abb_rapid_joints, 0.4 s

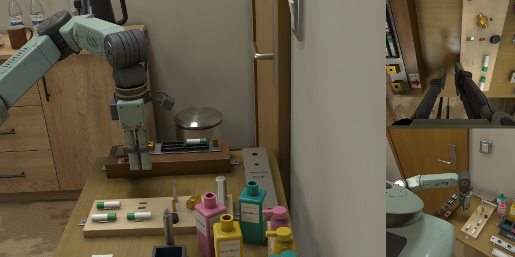R joints -53 109 74 122 66 93 -58, 597 -81 101, 1 0 -100, -24 -97 -1, 18. Torso joints 551. Base. Camera 550 -1076 610, 15 90 -41, 98 -20 -8
MoveAbsJ [-53.2,108.9,74.0,122.2,66.0,92.8,-58.4], vmax, fine, tool0;
g_MoveTo 18.1;
Set_torso [551.3];
Set_base [0.0,0.0,0.0];

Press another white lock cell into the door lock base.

MoveAbsJ [-43.6,109.0,70.9,130.3,63.4,91.4,-76.5], vmax, fine, tool0;
Set_torso [552.2];
